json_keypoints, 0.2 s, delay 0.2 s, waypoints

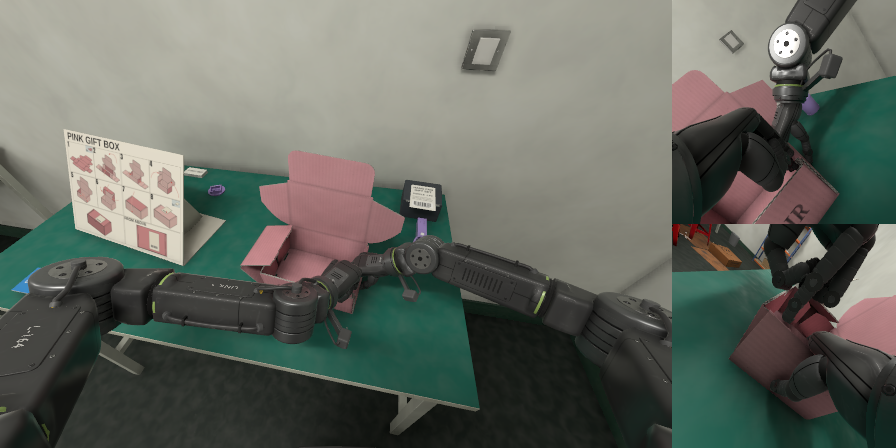R 484 -53 30, 6 19 -98, 26 94 20, 8, tips 13 29 105, 18 47 105, 3 53 105, -11 48 102, -24 50 92. L 435 -37 100, 31 -22 -92, -75 54 -38, 0, tips 18 -37 68, 14 -41 105, 5 -37 62, -8 -34 56, -19 -33 50. Base. Camera 128 0 603, 70 0 -71, 0 -100 0
{"right": {"points": [476.7, -75.1, 147.9, 480.0, -66.1, 27.5, 487.5, -39.3, 33.0], "thumb": [13.2, 29.2, 104.7], "index": [17.7, 47.3, 105.1], "middle": [3.3, 53.2, 104.7], "ring": [-10.9, 48.2, 102.3], "little": [-24.3, 49.8, 92.0]}, "left": {"points": [397.4, -10.2, 211.4, 427.1, -31.4, 96.6, 442.1, -42.2, 104.3], "thumb": [17.6, -37.1, 67.6], "index": [14.4, -40.6, 104.7], "middle": [5.4, -36.7, 62.3], "ring": [-8.4, -33.8, 55.9], "little": [-18.7, -32.5, 50.3]}, "base": [0.0, 0.0, 0.000]}

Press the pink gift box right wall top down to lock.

{"right": {"points": [477.5, -76.5, 132.4, 480.2, -62.3, 12.9, 485.7, -43.5, 16.9], "thumb": [13.6, 38.5, 101.9], "index": [17.0, 44.1, 104.5], "ring": [-10.9, 46.9, 101.7], "little": [-23.2, 48.0, 92.0]}, "left": {"points": [395.7, -4.9, 220.3, 424.6, -25.6, 105.3, 439.6, -36.5, 112.8], "thumb": [17.6, -36.9, 67.1], "index": [12.6, -48.1, 106.2], "middle": [4.7, -36.4, 63.6], "ring": [-8.5, -33.5, 56.0], "little": [-18.7, -32.5, 50.2]}, "base": [0.0, -0.6, 0.000]}
